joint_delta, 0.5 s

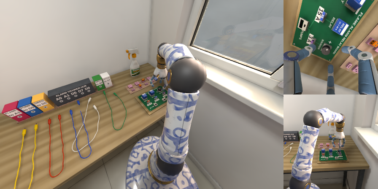R joints 19 17 2 89 -1 74 -34, 495 -136 937, -1 -1 -100, 95 30 -1, 74, tips 0 -52 147, 36 21 147, -36 20 147. Torso joints 373. Camera 17 129 1398, 66 -19 -73, -27 -96 0

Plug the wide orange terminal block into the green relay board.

R496506501481499514506486t500514500i496497500m505498500
